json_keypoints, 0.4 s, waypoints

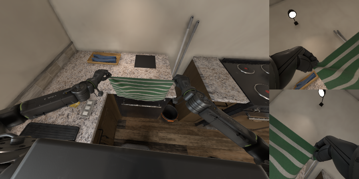R 511 -198 1184, 65 14 -75, 74 11 66, 0, tips 9 47 99, 19 41 104, 3 51 106, -10 41 102, -23 43 92. L 512 211 1185, 61 -30 -73, -74 11 -66, 0, tips 14 -45 101, 20 -48 107, 3 -45 105, -10 -39 102, -23 -41 92. Base. Head 6 54. Camera 125 8 1605, 58 6 -81, 10 -100 0
{"right": {"points": [433.3, -215.4, 1274.5, 503.3, -199.3, 1177.9, 518.1, -197.0, 1191.1], "thumb": [8.6, 47.3, 98.6], "index": [18.9, 40.9, 103.5], "middle": [3.3, 50.9, 106.2], "ring": [-10.2, 41.3, 101.9], "little": [-23.3, 42.7, 92.2]}, "left": {"points": [438.9, 246.2, 1272.8, 505.1, 211.8, 1178.3, 519.9, 209.5, 1191.6], "thumb": [14.2, -44.8, 100.8], "index": [19.6, -48.2, 106.5], "middle": [3.4, -44.6, 105.0], "ring": [-10.4, -39.1, 102.4], "little": [-23.1, -40.8, 91.8]}, "base": [0.0, 0.0, 0.000], "head": [0.100, 0.948]}

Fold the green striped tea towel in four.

{"right": {"points": [433.7, -215.0, 1272.9, 503.4, -198.9, 1176.0, 518.3, -196.7, 1189.1], "thumb": [16.6, 66.0, 85.8], "index": [15.8, 27.3, 96.2], "middle": [4.1, 38.0, 100.2], "ring": [-10.2, 41.2, 101.9], "little": [-23.2, 43.5, 92.2]}, "left": {"points": [439.1, 246.9, 1270.7, 505.2, 212.7, 1176.0, 520.0, 210.4, 1189.3], "thumb": [17.8, -67.5, 84.9], "index": [16.3, -25.3, 95.9], "middle": [3.6, -35.6, 100.7], "little": [-23.0, -40.7, 91.8]}, "base": [0.0, 0.1, 0.000]}
